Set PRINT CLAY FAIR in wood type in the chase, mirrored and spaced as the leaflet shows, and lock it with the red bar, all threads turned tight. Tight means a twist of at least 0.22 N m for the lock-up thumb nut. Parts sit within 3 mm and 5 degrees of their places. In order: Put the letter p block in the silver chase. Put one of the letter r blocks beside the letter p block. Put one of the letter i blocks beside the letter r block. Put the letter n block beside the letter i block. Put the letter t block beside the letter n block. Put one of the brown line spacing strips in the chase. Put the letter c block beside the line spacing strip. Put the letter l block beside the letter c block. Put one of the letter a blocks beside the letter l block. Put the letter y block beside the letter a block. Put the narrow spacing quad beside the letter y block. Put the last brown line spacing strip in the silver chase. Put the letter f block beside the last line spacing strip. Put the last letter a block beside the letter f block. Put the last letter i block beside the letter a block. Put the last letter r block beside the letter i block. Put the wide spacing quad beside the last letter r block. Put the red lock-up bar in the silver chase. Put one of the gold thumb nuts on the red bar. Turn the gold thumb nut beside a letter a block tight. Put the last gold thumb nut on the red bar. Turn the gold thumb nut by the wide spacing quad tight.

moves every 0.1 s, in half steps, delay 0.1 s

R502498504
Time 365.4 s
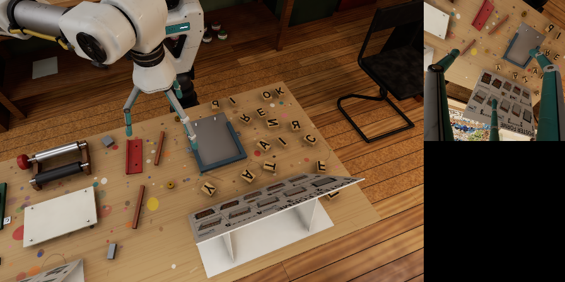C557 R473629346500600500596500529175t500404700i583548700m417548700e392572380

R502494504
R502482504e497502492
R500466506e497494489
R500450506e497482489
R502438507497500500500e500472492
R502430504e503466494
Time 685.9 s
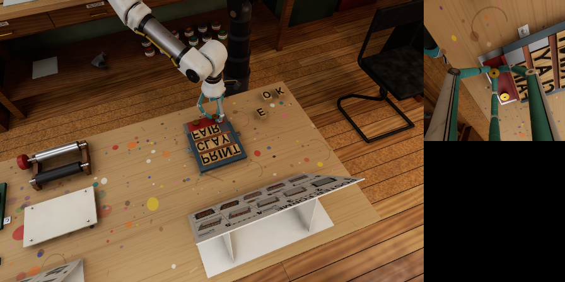C557 R501703409502600499430500429019t500484699i514508699m487509698e430590447

R503498503501658499500t500517494i478488491m520485491e494514506
R501498501501658499500e494514506
R501498501501658499500t500516495
R503498500504658498500e496516504
R504498501504658498500
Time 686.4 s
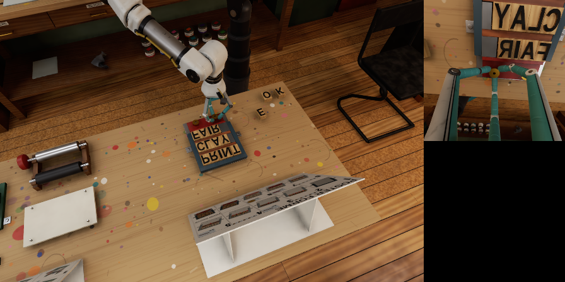C557 R501703409502600499405502531019t500484698i514508699m487509698e429592448

R504498501504658498500e494518506
R503498500503658497500
R503498500503658497500i477489490m520484490e495518509
R503498500501658499500
R503498500503658500500e496520504
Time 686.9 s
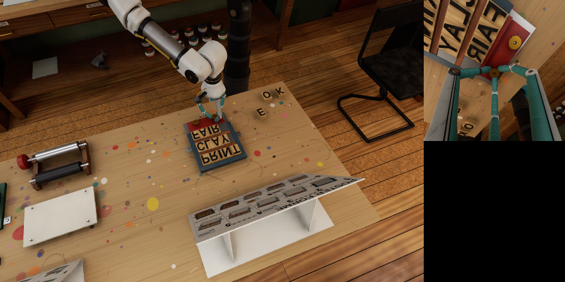C557 R501703409503600500485501599019t500485698i514508698m487509698e428595450

R503498500503658500500
R503498500503658497500t500515495i477490491
R503498500503658497500
R503498500503658497500
R503498500504658498500
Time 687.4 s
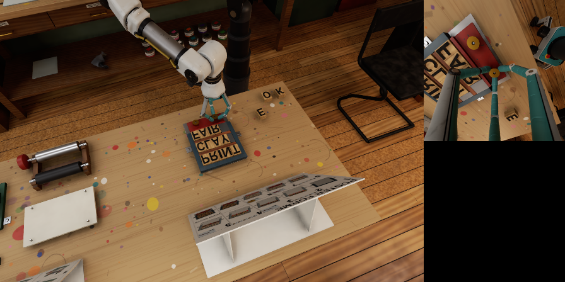C557 R501703409503600499582498557019t500484698i514508699m487509698e428597451

R503498500503646500500i476491491m519484491
R503498500501624499500
R501498499500588500500
R501498499500550500500
R500496500500522500500t500509497i490493496m509492496
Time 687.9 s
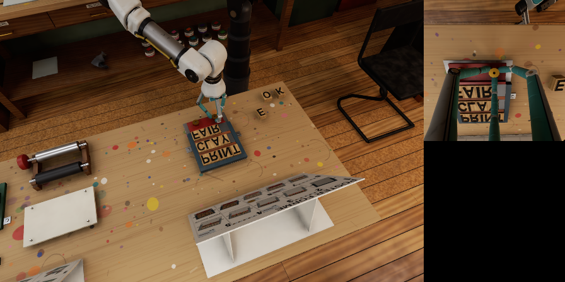C557 R501703409502600499596497473018t500483699i512510698m487508698e428596450

R500494500t500501500i501499500m499500500
R500492500500488500500t500499500i502499500m499501500
R501490501500464500500t500499500i502500500m498501500
R501490501499428501500t500499500i502500500m498501500
R501492501497390500500t500498500i502500500m497501500
